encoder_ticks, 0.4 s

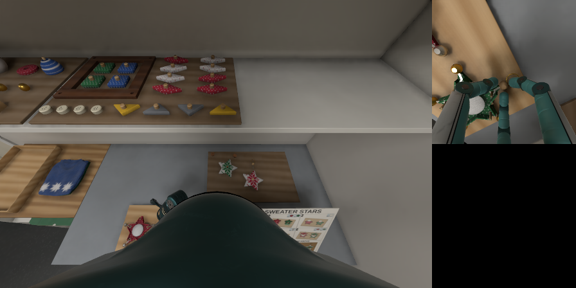R joints -44 -13 107 35 -82 100, 228 218 41, 11 1 -99, 51 -86 5, 24, tips 0 -21 153, 17 10 153, -17 10 152. Torso joints 794. Base. Camera 102 1 877, 56 0 -83, 1 -100 0
1545,1904,3270,2450,1117,3186,24,0,-21,153,17,10,153,-17,10,152,794,0,0,2048

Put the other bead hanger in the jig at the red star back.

1705,1888,3346,2464,1135,3309,24,0,-21,152,17,10,153,-17,10,152,794,0,0,2048
